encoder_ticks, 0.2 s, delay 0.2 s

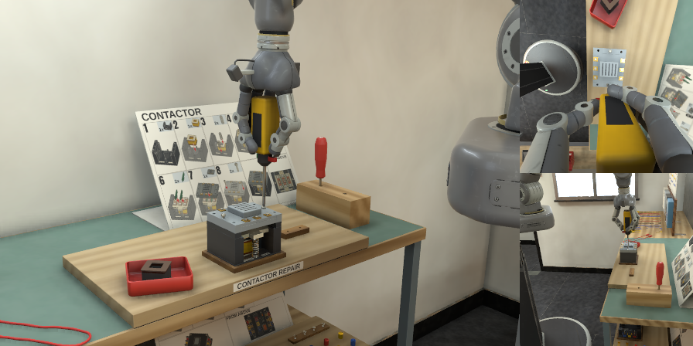R joints 42 26 24 113 -28 49 5, 526 -184 1099, 4 -1 -100, 89 -45 4, 35, tips 0 -20 174, 30 10 174, 0 38 178, -30 11 174. Torso joints 913. Base. Camera 102 807 1321, 39 -88 -25, -91 -41 1
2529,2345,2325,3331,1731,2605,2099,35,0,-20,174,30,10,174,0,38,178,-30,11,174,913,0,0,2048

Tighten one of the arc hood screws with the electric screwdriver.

2524,2354,2320,3330,1727,2596,2110,20,0,5,162,30,5,172,0,14,173,-30,5,172,912,0,0,2048
